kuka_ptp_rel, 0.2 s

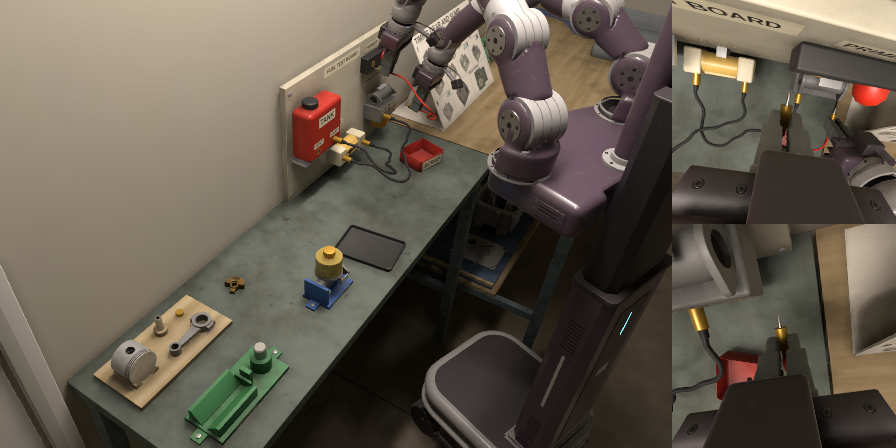R joints -13 52 17 71 14 27 -18, 585 -45 114, 21 16 -96, 33 -94 -8, 11. L joints -12 35 7 84 -6 40 36, 574 99 274, 26 1 -97, 34 -94 8, 10. Torso joints 820. Base. Camera -491 1110 959, 60 -48 -64, -61 -79 3

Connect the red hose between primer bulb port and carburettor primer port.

R: PTP_REL {A1 -2.43, A2 0.65, A3 -0.58, A4 -0.76, A5 -1.50, A6 0.30, A7 3.75}
R: GRIP(0.0)
L: PTP_REL {A1 -1.28, A2 2.40, A3 -0.93, A4 -3.27, A5 -0.29, A6 1.89, A7 1.33}
L: GRIP(0.2)
